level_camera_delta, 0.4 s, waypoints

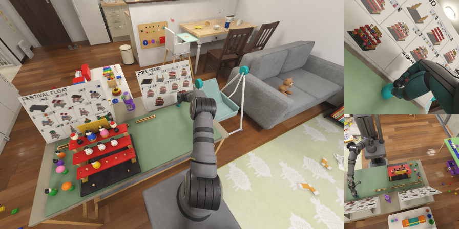R 53 672 735, -7 98 19, -32 -21 93, 8, tips 13 25 105, 13 55 105, 5 37 56. Base. Camera 729, 0 74 67, 100 0 0

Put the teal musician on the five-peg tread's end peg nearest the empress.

R492462490500503500492t500507498i501492498m500500498 B500500500
